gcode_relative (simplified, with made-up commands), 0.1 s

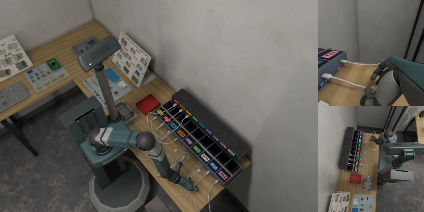R 551 339 33, 12 62 -78, 99 -13 5, 11, tips 18 28 106, 18 66 108, 7 43 74. Base. Camera 860 -144 1703, -46 34 -82, 63 78 -3

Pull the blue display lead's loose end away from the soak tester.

G91 G1 X-5.7 Y7.1 Z-7.3 A0.7 B0.0 C0.2 S11.6
